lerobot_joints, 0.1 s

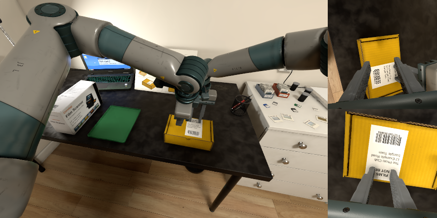R joints 112 9 -127 85 -62 62 62, 650 -30 78, 0 0 -100, 1 100 0, 34. L joints 112 19 -103 120 -98 84 13, 558 40 169, 40 8 -91, 91 1 41, 53. Torso joints 564. Base. Head 12 40. Camera 139 18 559, 75 16 -65, 21 -98 0
{"right_j1.pos": 112.4, "right_j2.pos": 9.2, "right_j3.pos": -126.7, "right_j4.pos": 84.8, "right_j5.pos": -62.0, "right_j6.pos": 62.1, "right_j7.pos": 61.7, "right_grip.pos": 27, "left_j1.pos": 111.7, "left_j2.pos": 18.8, "left_j3.pos": -103.2, "left_j4.pos": 120.4, "left_j5.pos": -98.1, "left_j6.pos": 83.8, "left_j7.pos": 13.3, "left_grip.pos": 42, "t1.pos": 564.1, "forward.pos": 0.0, "left.pos": 0.0, "turn_left.pos": 0.0, "pan.pos": 12.0, "tilt.pos": 39.9}

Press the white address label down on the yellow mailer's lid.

{"right_j1.pos": 115.2, "right_j2.pos": 10.3, "right_j3.pos": -127.0, "right_j4.pos": 92.3, "right_j5.pos": -62.9, "right_j6.pos": 60.1, "right_j7.pos": 66.9, "right_grip.pos": 27, "left_j1.pos": 111.5, "left_j2.pos": 30.2, "left_j3.pos": -100.8, "left_j4.pos": 112.0, "left_j5.pos": -85.2, "left_j6.pos": 83.9, "left_j7.pos": -9.0, "left_grip.pos": 47, "t1.pos": 564.2, "forward.pos": 0.2, "left.pos": 0.0, "turn_left.pos": 0.0, "pan.pos": 11.9, "tilt.pos": 39.9}
